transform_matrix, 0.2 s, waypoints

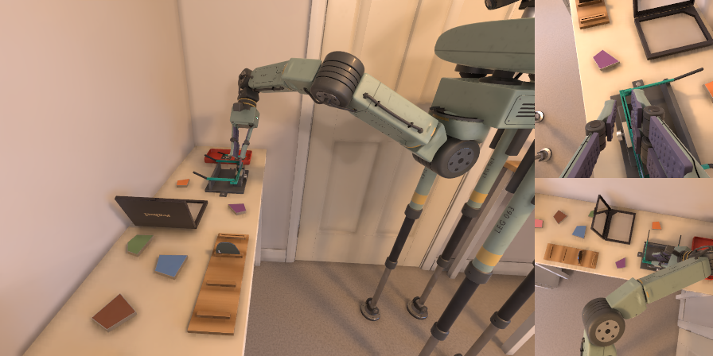R 767 -205 127, 19 54 -82, 92 -39 -4, 17. Base. Camera 772 536 440, -12 -87 -48, -99 12 3
matrix: 0.342 0.919 0.194 0.767 0.744 -0.391 0.542 -0.205 0.574 -0.041 -0.818 0.127; gripper: 0.017
base: 0.000 0.000 0.000

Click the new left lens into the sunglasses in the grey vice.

matrix: 0.577 0.765 0.288 0.773 0.646 -0.643 0.412 -0.125 0.500 -0.051 -0.865 0.129
